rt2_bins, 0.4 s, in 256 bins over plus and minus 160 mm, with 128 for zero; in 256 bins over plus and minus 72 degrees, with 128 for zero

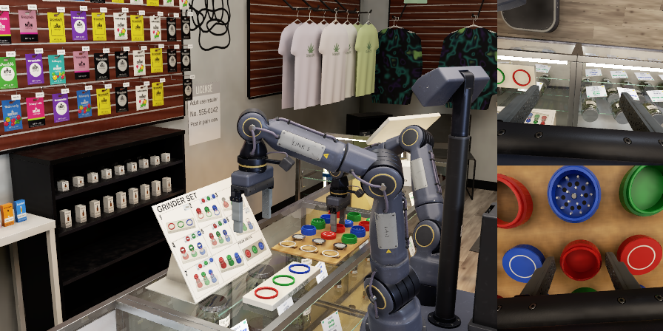R 470 -369 29, 0 0 -100, -1 100 0, 68. L 309 471 324, 0 0 -100, 0 100 0, 110. Base. Camera -368 1510 748, 54 -81 -23, -83 -55 0

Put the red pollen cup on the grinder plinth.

0 128 129 127 128 128 128 190 128 128 128 128 128 128 0 128 128 128
